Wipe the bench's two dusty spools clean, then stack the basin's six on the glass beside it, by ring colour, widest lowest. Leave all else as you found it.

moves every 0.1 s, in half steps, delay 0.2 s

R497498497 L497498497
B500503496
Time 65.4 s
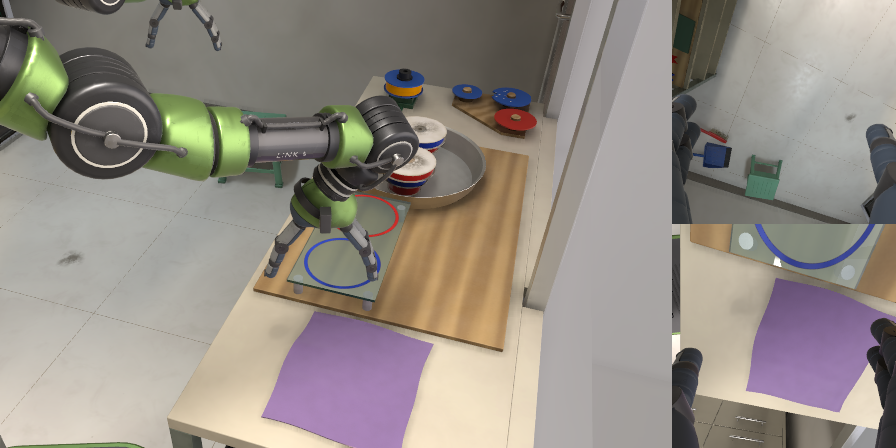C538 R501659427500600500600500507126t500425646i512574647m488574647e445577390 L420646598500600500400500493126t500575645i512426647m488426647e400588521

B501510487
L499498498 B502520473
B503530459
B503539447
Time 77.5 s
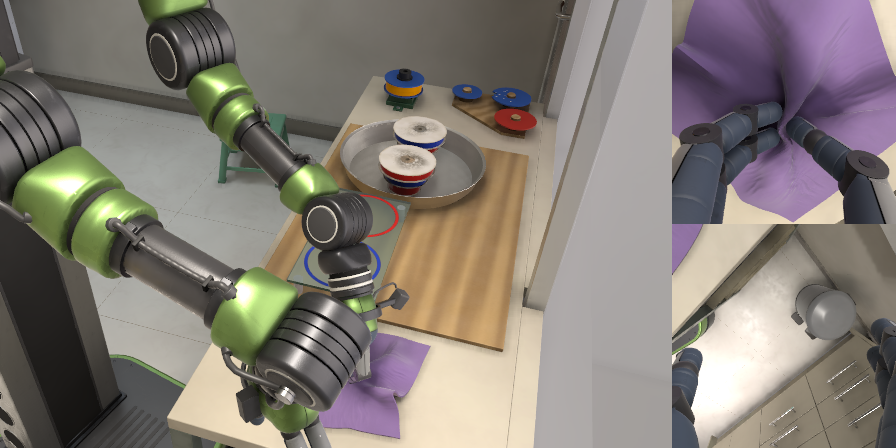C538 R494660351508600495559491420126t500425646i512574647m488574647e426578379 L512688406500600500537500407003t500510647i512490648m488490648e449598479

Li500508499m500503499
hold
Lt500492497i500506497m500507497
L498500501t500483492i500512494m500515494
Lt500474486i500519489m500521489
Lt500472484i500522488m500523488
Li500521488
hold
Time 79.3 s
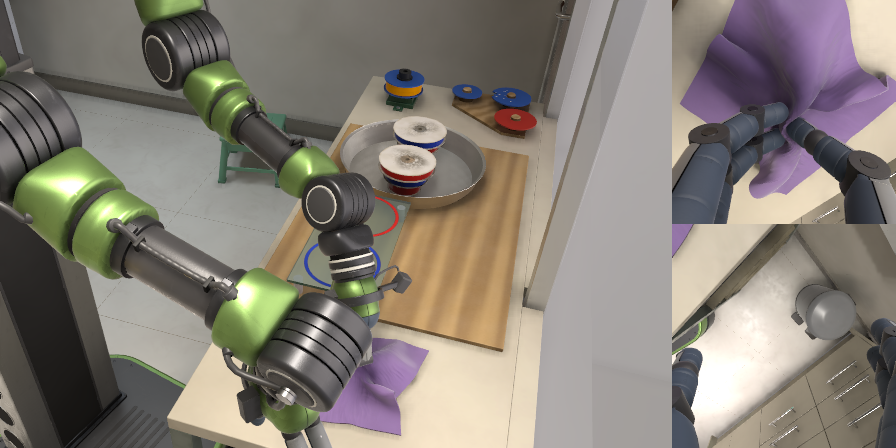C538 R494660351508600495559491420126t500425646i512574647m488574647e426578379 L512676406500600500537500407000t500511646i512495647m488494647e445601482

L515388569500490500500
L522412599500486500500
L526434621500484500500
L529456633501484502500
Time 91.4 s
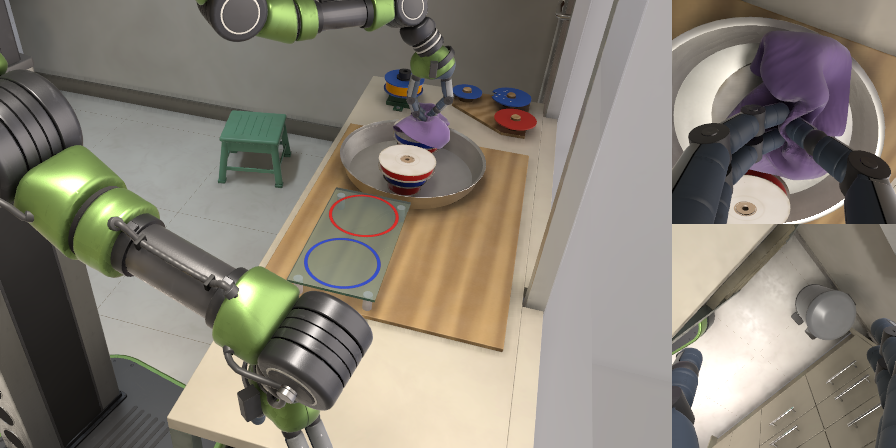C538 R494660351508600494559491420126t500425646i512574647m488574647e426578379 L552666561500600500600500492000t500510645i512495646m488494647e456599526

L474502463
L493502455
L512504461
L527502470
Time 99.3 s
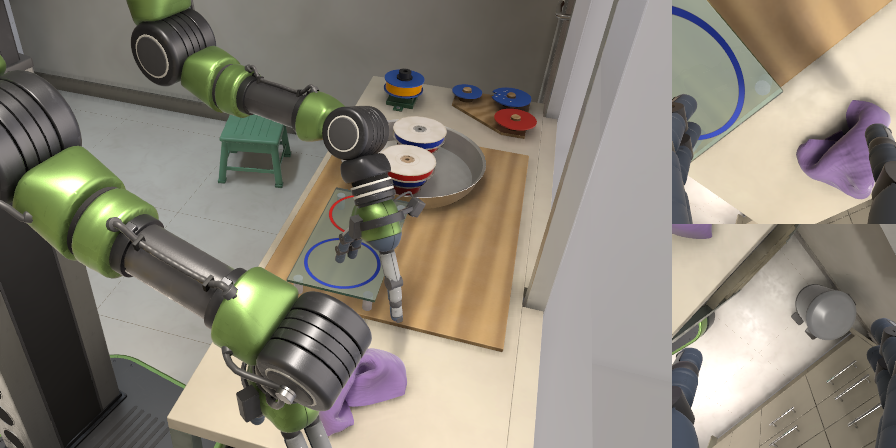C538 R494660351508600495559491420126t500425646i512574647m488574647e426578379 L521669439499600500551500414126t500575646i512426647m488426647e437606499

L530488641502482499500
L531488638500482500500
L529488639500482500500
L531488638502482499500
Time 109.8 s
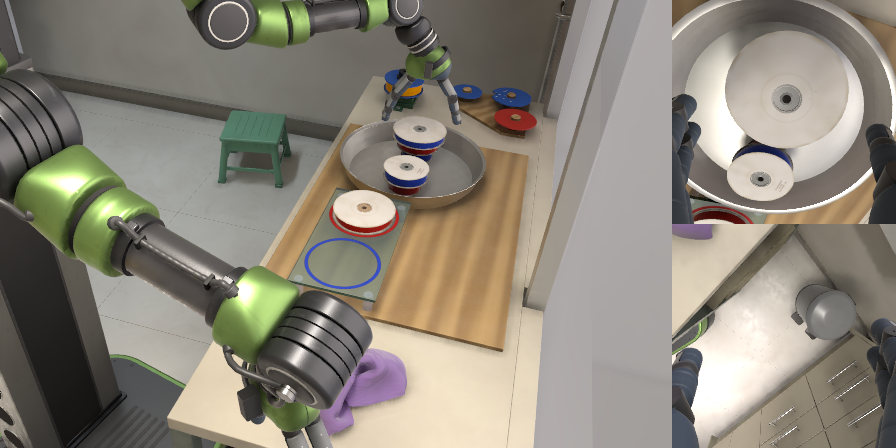C538 R494660351508600494559491420126t500425646i512574647m488574647e426578379 L551664556499600500600500491126t500575646i512426647m488426647e454600523

L498500501500498500500
hold
hold
hold
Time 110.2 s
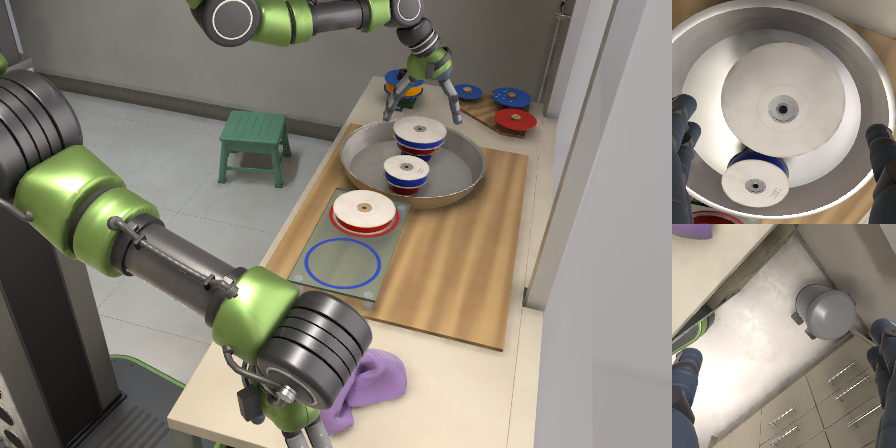C538 R494660351508600494559491420126t500425646i512574647m488574647e426578379 L551665557499600500600501492126t500575646i512426647m488426647e455600524

L497508499
L497518499
L498534501
L498542501
L496540501
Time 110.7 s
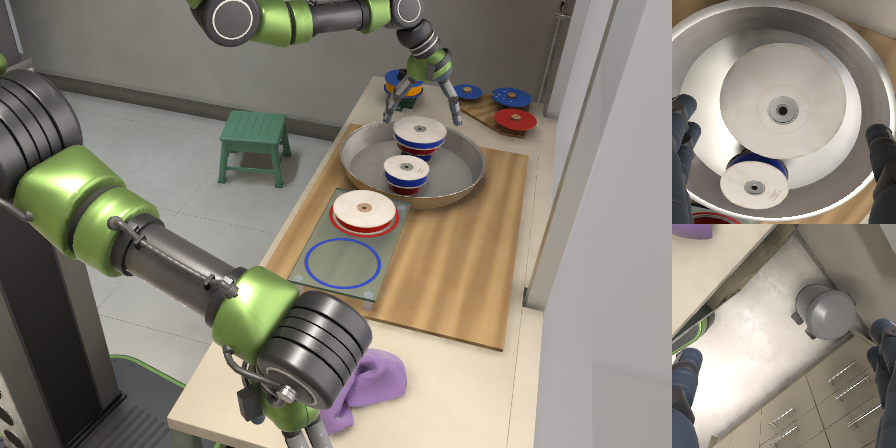C538 R494660351508600494559491420126t500425646i512574647m488574647e426578379 L551667557499600500600501492126t500575646i512426647m488426647e455599524

L496532501
L498518501
hold
hold
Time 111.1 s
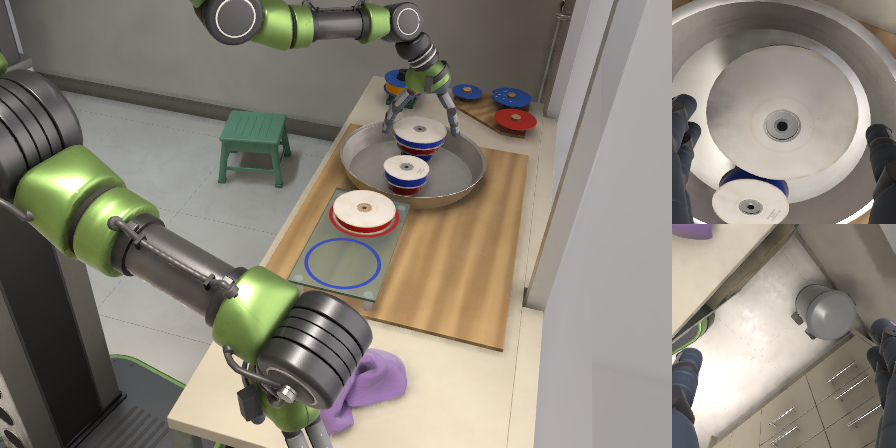C538 R494660351508600494559491420126t500425646i512574647m488574647e426578379 L551673557499600500600501492126t500575646i512426647m488426647e456599524

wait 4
L495496498
hold
hold
hold
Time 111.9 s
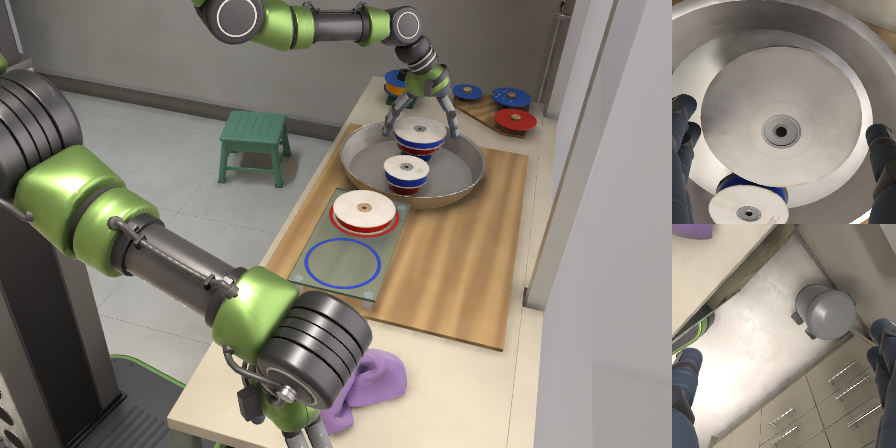C538 R494660351508600494559491420126t500425646i512574647m488574647e426578379 L551674557499600500600501492126t500575646i512426647m488426647e456599524

hold
Lt500492500i500508500m500508500
Lt500488500i500512500m500512500
Lt500489499i500511499
Lt500495500i500502500m500502500
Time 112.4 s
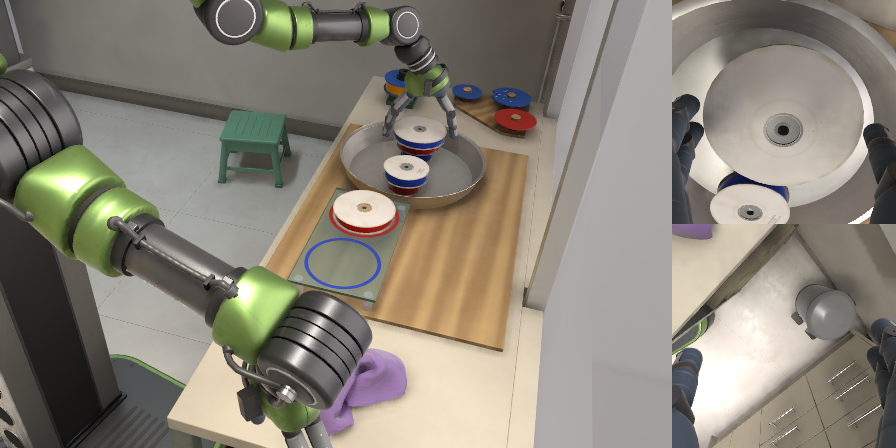C538 R494660351508600494559491420126t500425646i512574647m488574647e426578379 L551674557499600500600501492117t500568646i512434647m488434647e456599524

Lt500498501i500501501m500500501
Lt500494502i500505502m500505501
Lt500491502i500510502m500508501
Lt500491502
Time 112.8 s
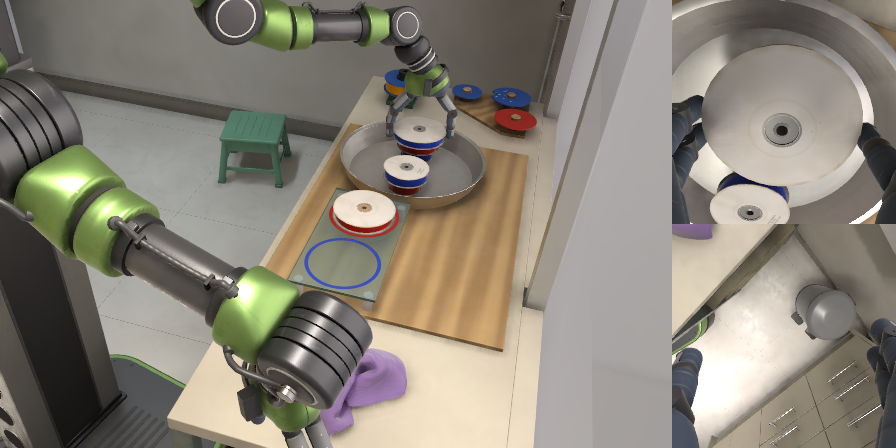C538 R494660351508600494559491420126t500425646i512574647m488574647e426578379 L551674557499600500600501492109t500563646i512437647m488437647e456599524

L496492495500502500500t500489501i500510501m500508501
L494480490
L487472473500508500500
L478474451500514500500t500490502
L465480423500522500500
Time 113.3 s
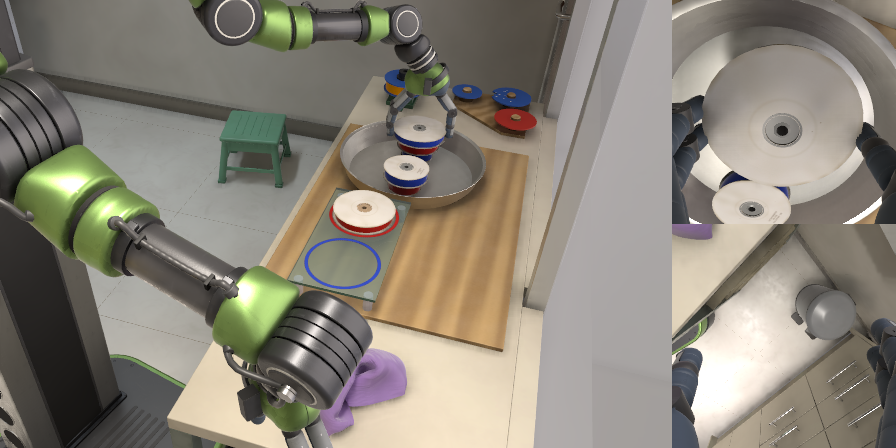C538 R494660351508600494559491420126t500425646i512574647m488574647e426578379 L551672556499600500600501491108t500563646i512437647m488437647e455600524

L455486397500528500500
L446490381500532500500
L445492371500536500500
L443492368500536500500
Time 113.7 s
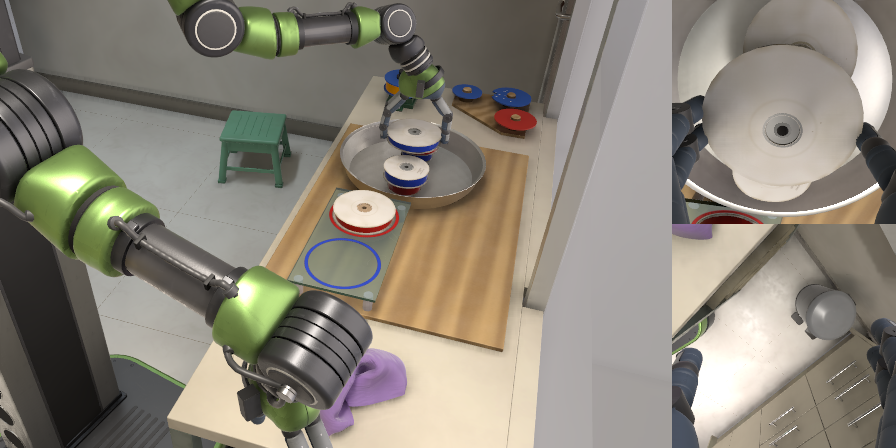C538 R494660351508600494559491420126t500425646i512574647m488574647e426578379 L545669541499600500597501477109t500563646i512437647m488438647e446604517

L442492366500538500500
L440494365498538501500
L440494365498538501500
L440494365498538501500
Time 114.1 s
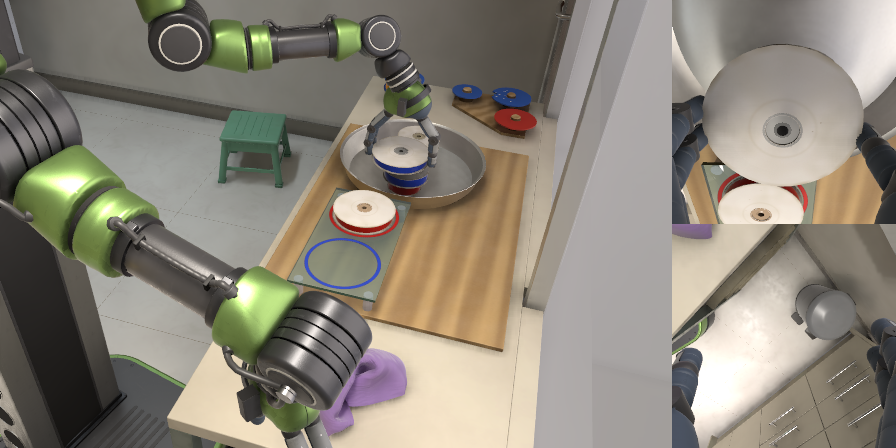C538 R494660351508600494559491420126t500425646i512574647m488574647e426578379 L537669522500600501591501459109t500563646i512437647m488438647e437606512

L442492366497538499500
L442492366497538499500
L442492366498536501500
L442494366498536501500
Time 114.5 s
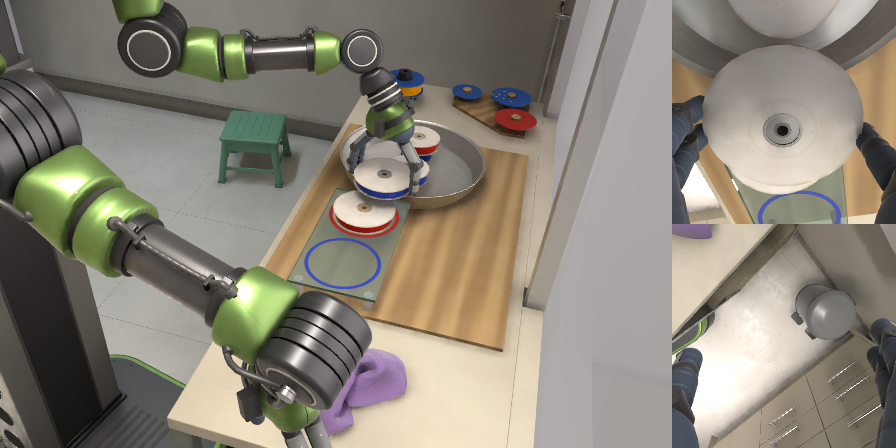C538 R494660351508600494559491420126t500425646i512574647m488574647e426578379 L526668497500600501579500439109t500563646i512437647m488438647e426608508

L442494366498538501500
L444496370498538501500
L445500373498536501500
L450512386498532501500
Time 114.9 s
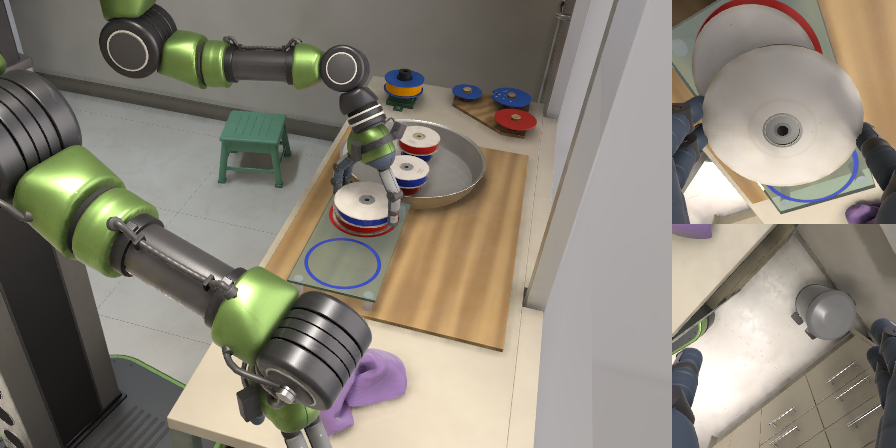C538 R494660351508600494559491420126t500425646i512574647m488574647e426578379 L518667478500600501566501425108t500563646i512437647m488438647e422608508

L458526405498526501500
L469538433498518501500
L480540461498512501500
L490532480
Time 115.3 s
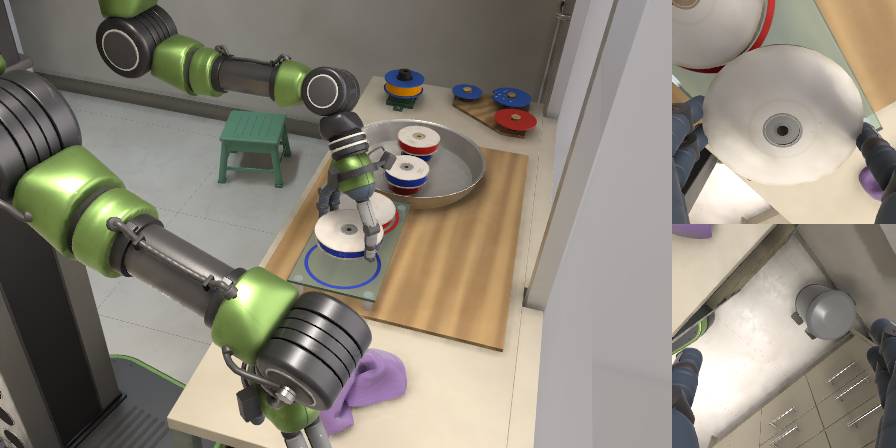C538 R494660351508600495559491420126t500425646i512574647m488574647e426578379 L510670459499600501551501414108t500563646i512437647m488438647e422608508

L495518493
hold
hold
hold
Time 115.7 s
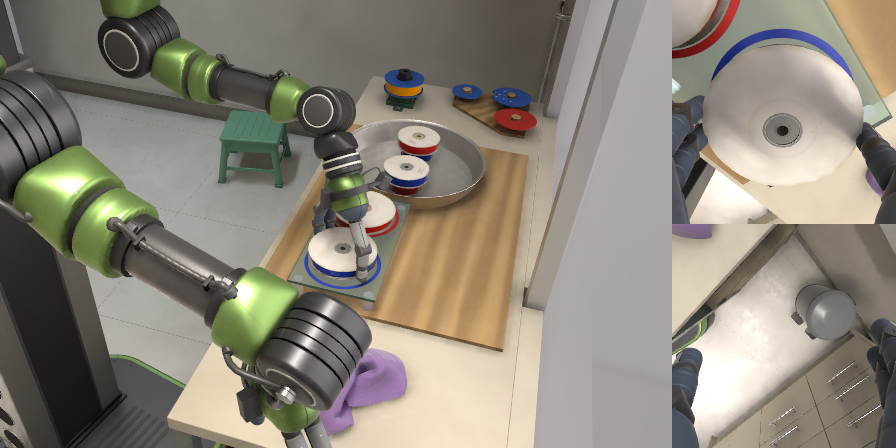C538 R494660351508600495559491420126t500425646i512574647m488574647e426578379 L509675456499600500549501413108t500563646i512437647m488438647e422608507

hold
hold
L501500502
hold
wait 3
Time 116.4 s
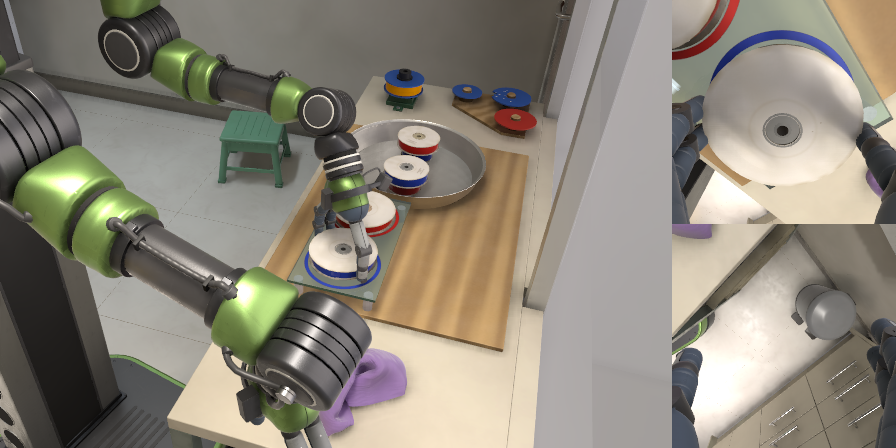C538 R494660351508600495559491420126t500425646i512574647m488574647e426578379 L509675456499600500549501413108t500563646i512437647m488438647e422608507

L498506501
L498514501
L498520501
L498520501
L498514501
hold
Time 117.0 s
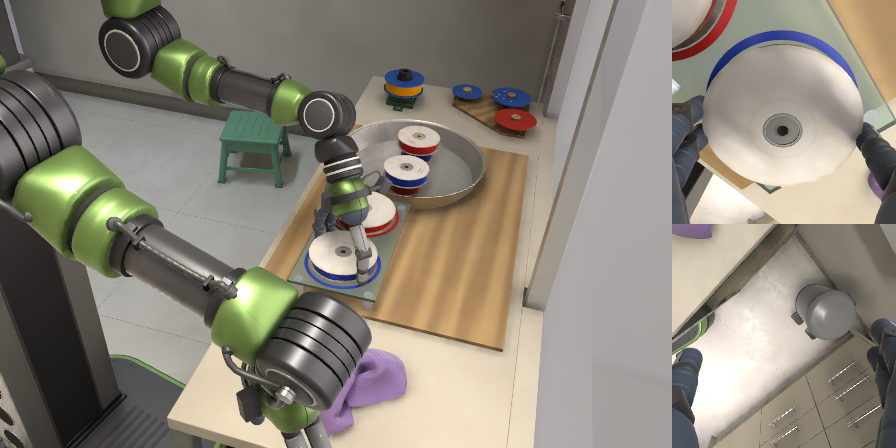C538 R494660351508600495559491420126t500425646i512574647m488574647e426578379 L509677456499600500549501413108t500563646i512437647m488438647e423608507

hold
hold
hold
Lt500495501i500505501m500504501
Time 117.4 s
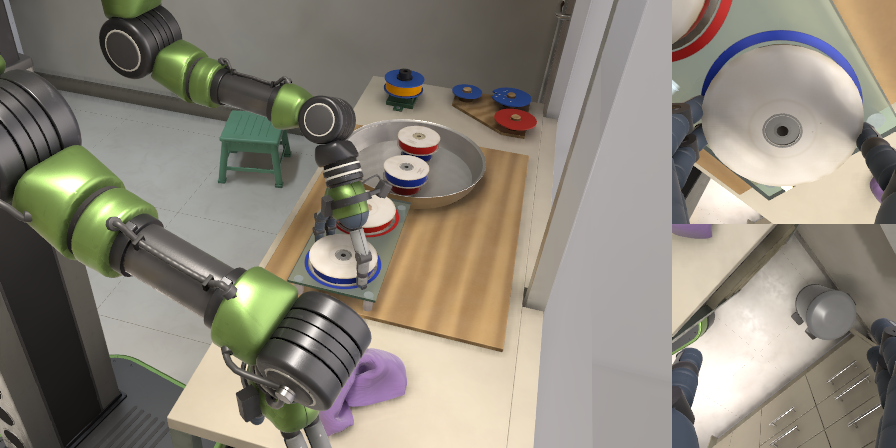C538 R494660351508600495559491420126t500425646i512574647m488574647e426578379 L509678456499600500549500413109t500563646i512437647m488437647e423608507

L496500501t500501500i500501500m500501500
Lt500502500i500499500m500499500
Lt500503500i500497500m500497500
Lt500503500i500496500m500496500
L498496501t500508500i500492500m500491500
L499482503t500509500i500493500m500492500
L502468506t500510499
L510454526500496500500t500504500
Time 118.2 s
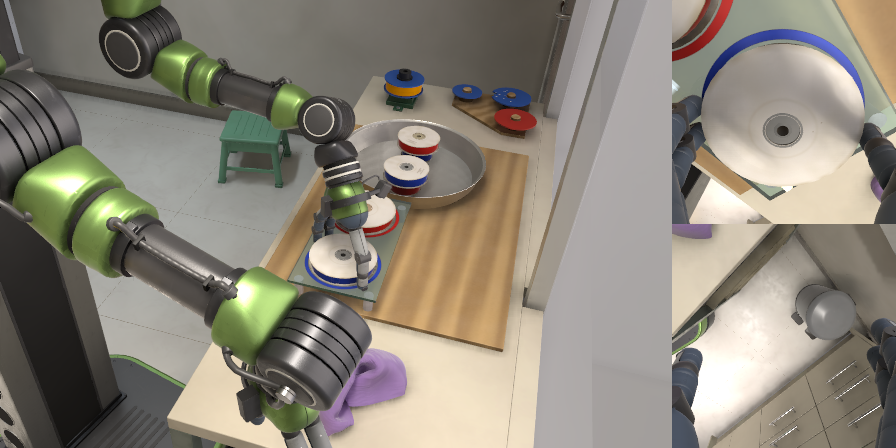C538 R494660351508600495559491420126t500425646i512574647m488574647e426578379 L509678456499600500549500413124t500570646i512429646m488429647e423608507

L523452551500490500500t500501500
L536462585500484500500t500498500
L547474608500482500500
L556486624502480499500t500499500
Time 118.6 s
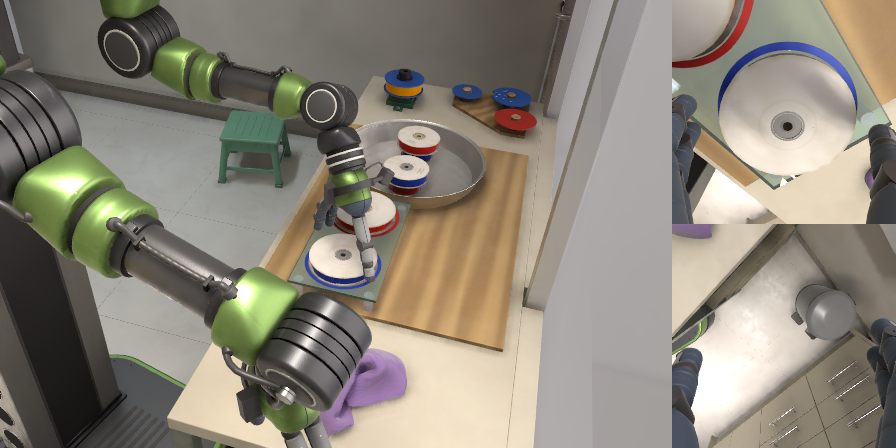C538 R494660351508600495559491420126t500425646i512574647m488574647e426578379 L511672461499600500551500414126t500577645i512426646m488426647e422608508

L561490631502478499500
L560492633502476499500
L560492633502476499500
L560492633502478499500
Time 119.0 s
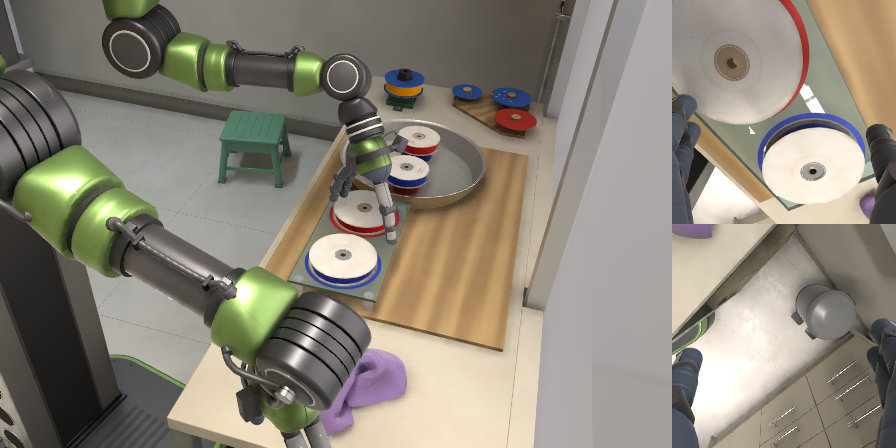C538 R494660351508600495559491420126t500425646i512574647m488574647e426578379 L521669481499600500561500421126t500575645i512426646m488426647e425608508

L560494633502478499500
L560492633502478499500
L556494630502478499500
L551496617502480499500
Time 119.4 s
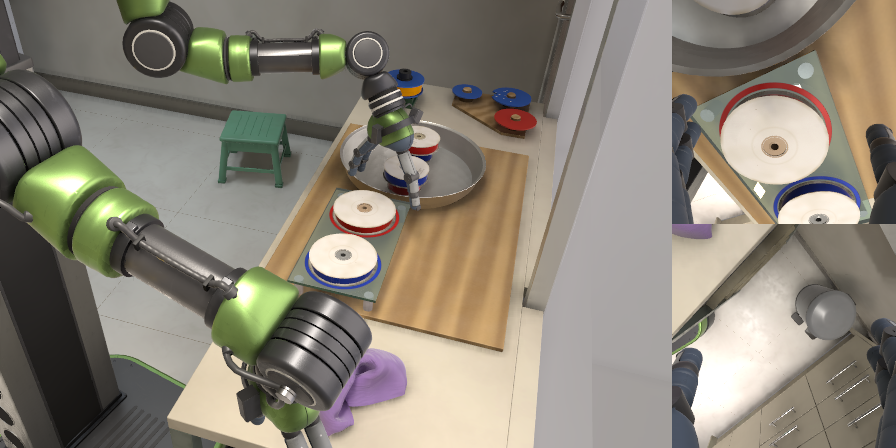C538 R494660351508600495559491420126t500425646i512574647m488574647e426578379 L531668502499600500571500429126t500575645i512426646m488426647e433607510

L544500601500482500500
L532504575500486500500
L523506551502490499500
L511504528
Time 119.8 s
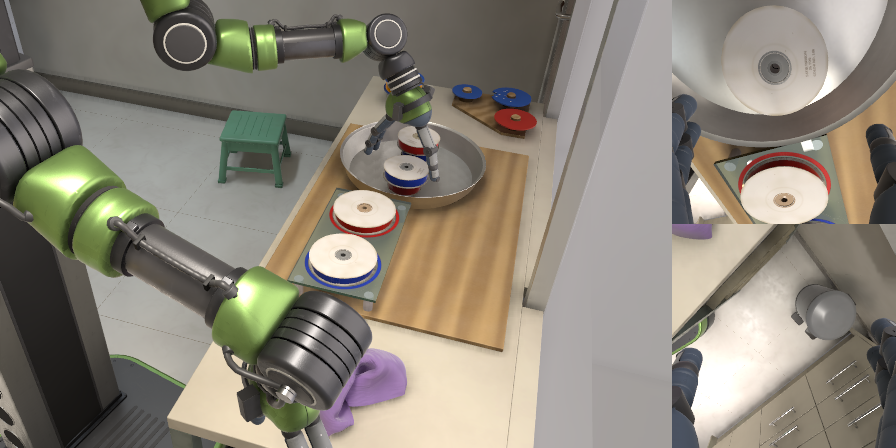C538 R494660351508600494559491420126t500425646i512574647m488574647e426578379 L540668521499600499578500438126t500575645i512426646m488426647e443605514

L503502512
hold
hold
hold
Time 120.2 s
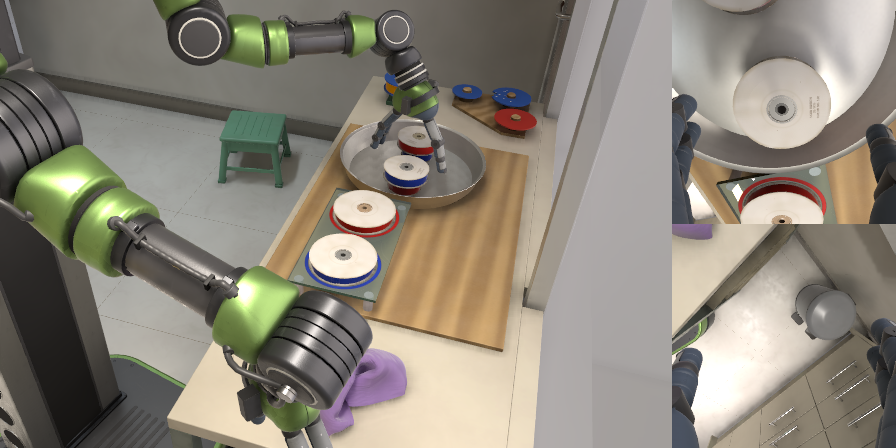C538 R494660351508600494559491420126t500425646i512574647m488574647e426578379 L542669526499600500580501440126t500575645i512426646m488426647e445604515

hold
L497498499
L497498497
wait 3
L497508499t500496500i500505500m500504500
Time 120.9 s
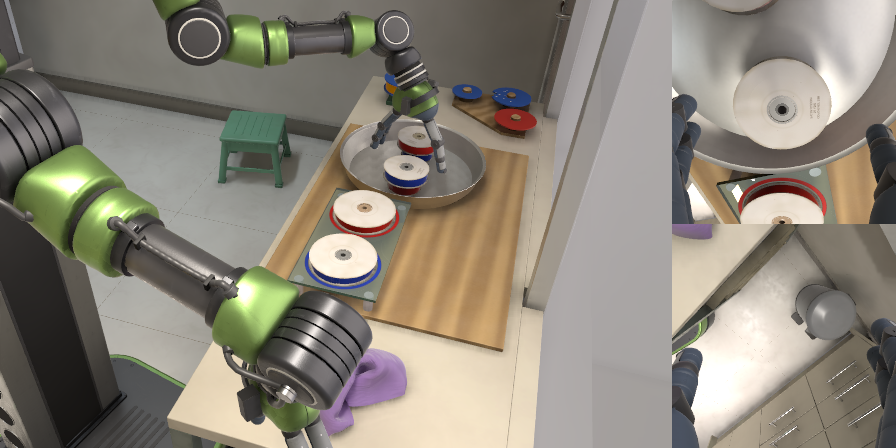C538 R494660351508600494559491420126t500425646i512574647m488574647e426578379 L542669526499600500580501440126t500575645i512426646m488426647e444604515

L497522499t500495500m500505500
L497538499t500495500i500505500
L497546499t500495500i500504500m500504500
L497544499t500497500i500501500m500501500
L498536501t500497501i500503501m500502501
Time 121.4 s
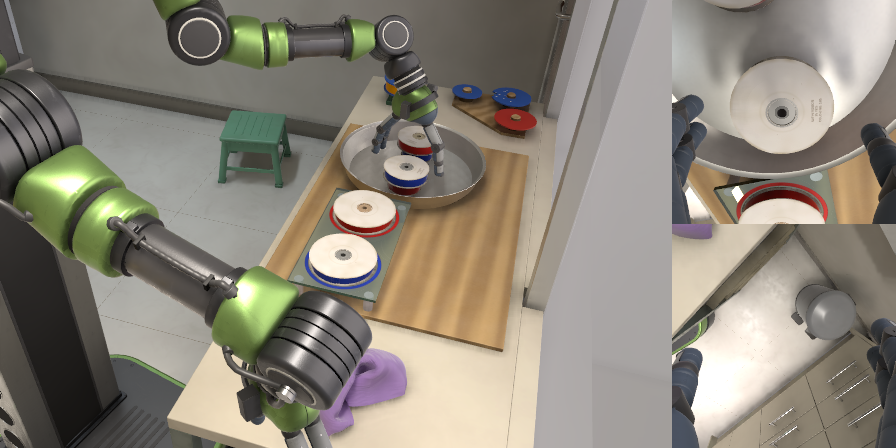C538 R494660351508600494559491420126t500425646i512574647m488574647e426578379 L542673526499600500580501440121t500570646i512432647m488431647e445604515

L498522501t500499500i500501500m500502500
Lt500497501i500503501
Lt500493501i500506501m500505501
Lt500488502i500509502m500507502
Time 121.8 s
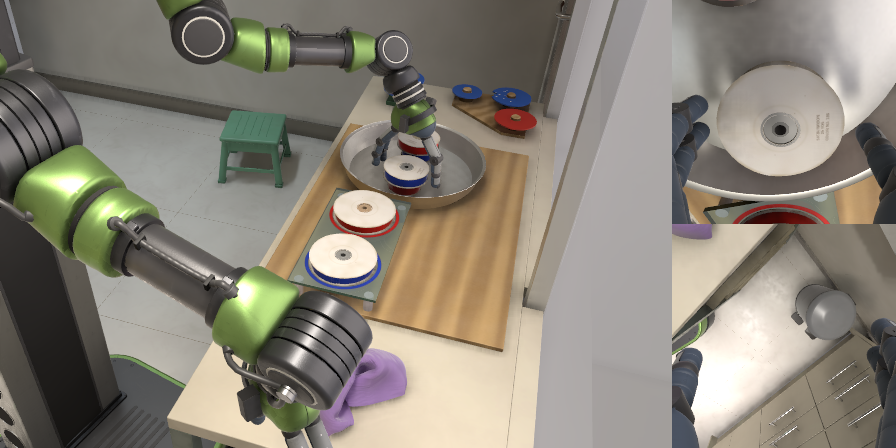C538 R494660351508600494559491420126t500425646i512574647m488574647e426578379 L542679526499600500580501440115t500566646i512435647m488434648e446604515

Lt500501500i500499500m500499500
Lt500506498i500495498m500497498
Lt500498498i500503498m500503498
Lt500492499i500509499m500508499
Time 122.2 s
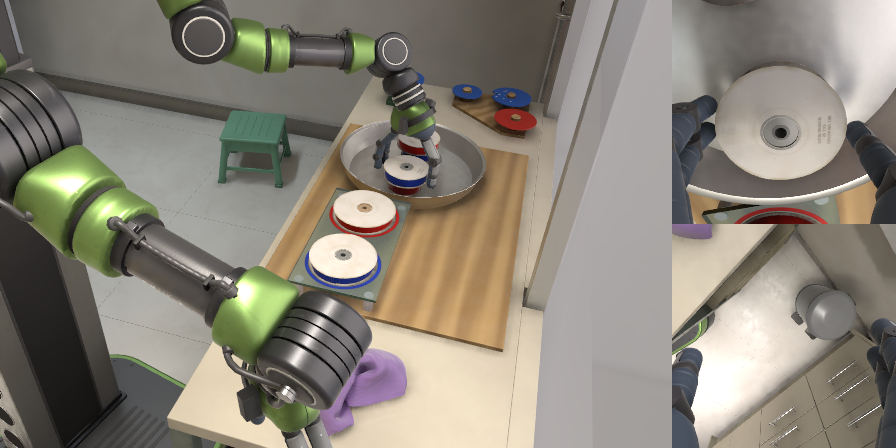C538 R494660351508600494559491420126t500425646i512574647m488574647e426578379 L542679526499600500580501440105t500560647i512439648m488438648e446604515

Lt500490499i500511499m500510499
Lt500489500i500511500m500511500
Lt500496500i500505500m500505500
Lt500501500i500501500m500505500
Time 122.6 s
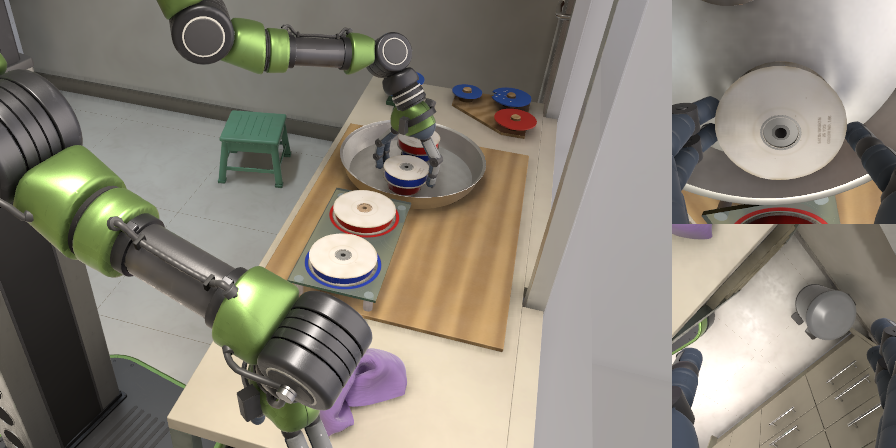C538 R494660351508600494559491420126t500425646i512574647m488574647e426578379 L542679526499600500580501440091t500554646i512447646m488445647e446604515

Lt500497500i500503500m500502500
Lt500492500i500506500m500505500
Lt500487500i500509501m500507501
Lt500487500i500510501m500508501
L497488497t500487500i500511500m500510500
L496474495
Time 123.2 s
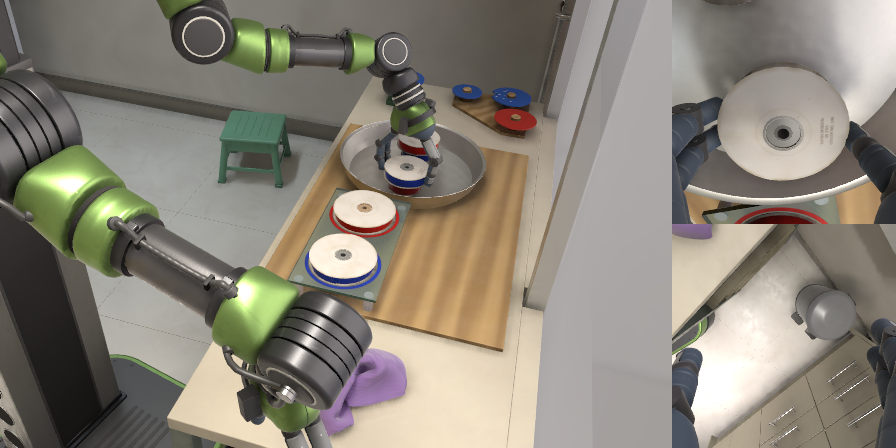C538 R494660351508600494559491420126t500425646i512574647m488574647e426578379 L542679526499600500580501440085t500551645i512448646m488449647e446604515

L491456482500502500500
L482440464500506500500
L468436435500512500500
L452446407500516500500
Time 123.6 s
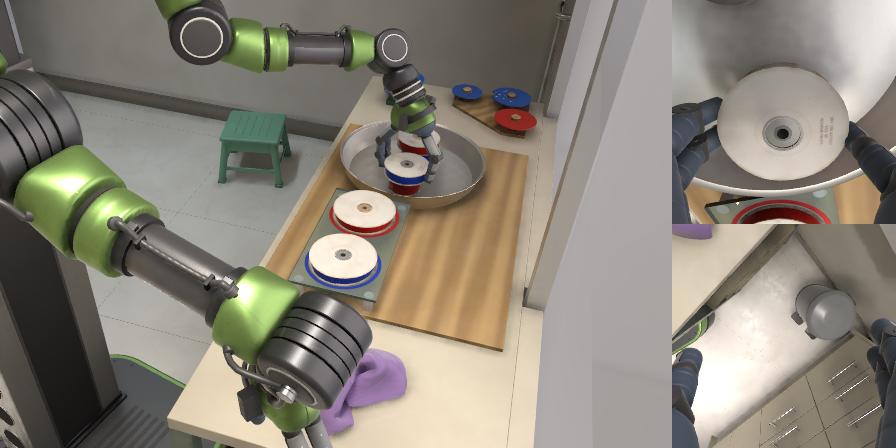C538 R494660351508600494559491420126t500425646i512574647m488574647e426578379 L541675524499600500580501440085t500551645i512449646m488450647e444605514

L443464385498520501500
L438482372498522501500
L437494368498524501500
L436500366500524500500
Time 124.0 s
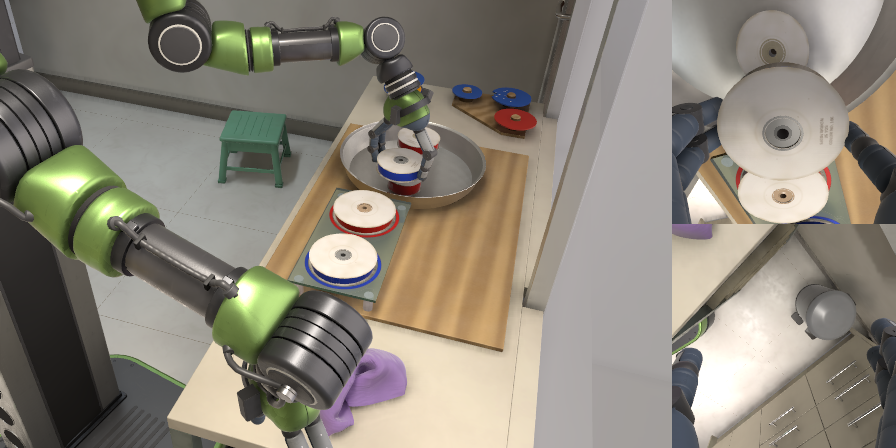C538 R494660351508600494559491420126t500425646i512574647m488574647e426578379 L534667510500600500574501433085t500551645i512449646m488450647e434607510

L436502366500524500500
L434502367498522501500
L435502369498522501500
L435502369497522499500
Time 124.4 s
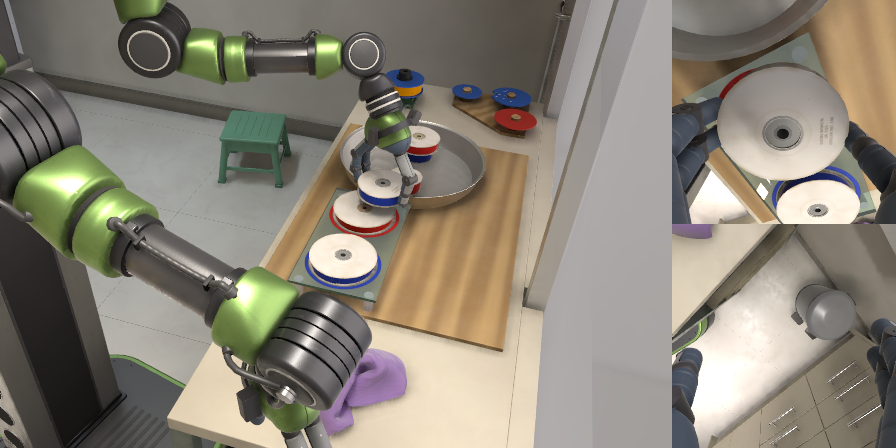C538 R494660351508600494559491420126t500425646i512574647m488574647e426578379 L524667488500600501564501424085t500551645i512449646m488450647e426608508

L440504377497522499500
L448506390498520501500
L459508413498516501500
L469512439
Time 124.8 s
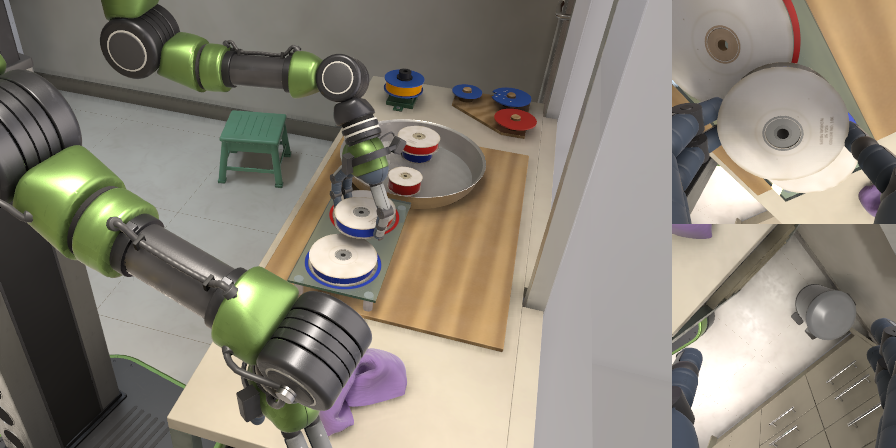C538 R494660351508600494559491420126t500425646i512574647m488574647e426578379 L515668469500600501556501417085t500551645i512449646m488450647e422608508

L482510464498506501500
L489506483
hold
L497500499
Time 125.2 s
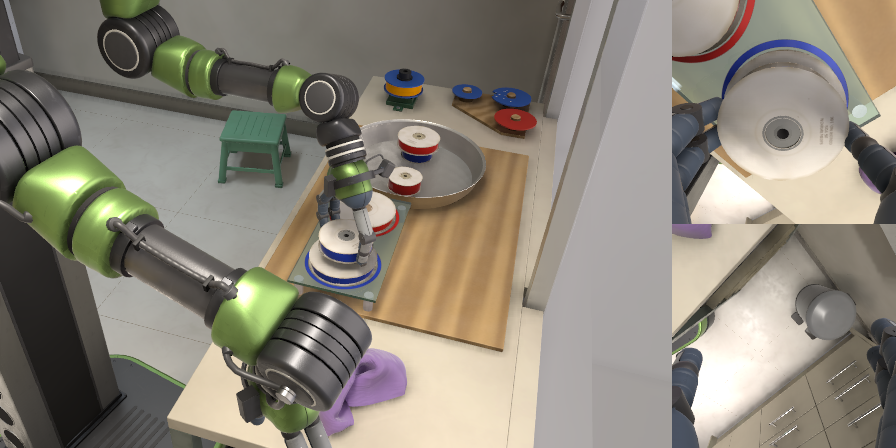C538 R494660351508600495559491420126t500425646i512574647m488574647e426578379 L509670457499600501549501413085t500551645i512449646m488450647e422608507

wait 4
L499498503
hold
L499498503
hold
hold
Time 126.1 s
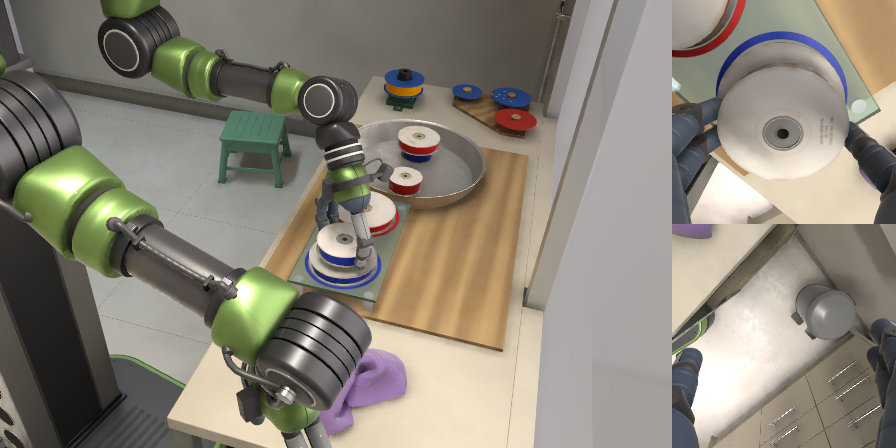C538 R494660351508600495559491420126t500425646i512574647m488574647e426578379 L509670456499600500549500413085t500551645i512449646m488450647e422608507

L498506501
L499514503
L499522503
L499522503
hold
